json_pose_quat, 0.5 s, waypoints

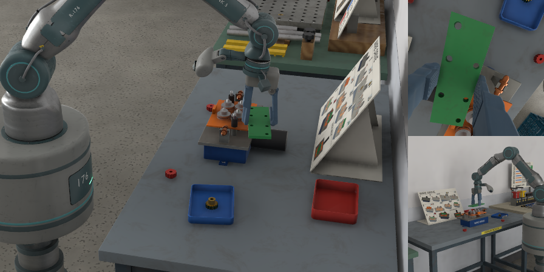R 581 158 145, -9 -2 -100, -97 -21 9, 57. Base. Camera 867 -1450 941, -22 86 -46, 97 25 2
{"arm": {"position": [0.581, 0.158, 0.145], "rotation": [0.036, 0.778, -0.627, -0.030], "gripper": 0.057}, "base": [0.000, 0.000, 0.000]}

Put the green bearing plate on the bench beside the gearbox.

{"arm": {"position": [0.626, 0.104, 0.053], "rotation": [0.033, 0.803, -0.594, -0.021], "gripper": 0.047}}
